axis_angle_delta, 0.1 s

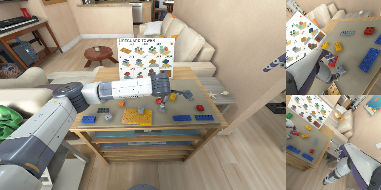R 391 -420 328, 0 0 -100, 100 0 0, 72, tips 15 -12 123, 15 105 124, 6 44 74, -10 40 66, -21 39 60. L 517 -114 79, 0 0 -100, -93 36 0, 43, tips 15 -18 125, 24 -76 125, 6 -76 125, -10 -40 66, -22 -39 60. Base. Head 0 45. Camera 131 0 520, 71 0 -71, 0 -100 0

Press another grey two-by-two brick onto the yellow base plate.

right position: 0.0 0.0 0.0; gripper: 7.2; thumb: 0.0 0.0 0.0; index: 0.0 0.0 0.0; middle: 0.0 0.0 0.1; ring: 0.0 0.0 0.0; little: 0.0 0.0 0.0
left rotation: 0.12 0.08 -0.99 0.5; gripper: 4.3; thumb: 0.0 0.0 0.0; index: 0.0 0.0 0.0; middle: 0.0 0.0 0.0; ring: 0.0 0.0 0.0; little: 0.0 0.0 0.0
base: 0.0 0.0 0.0
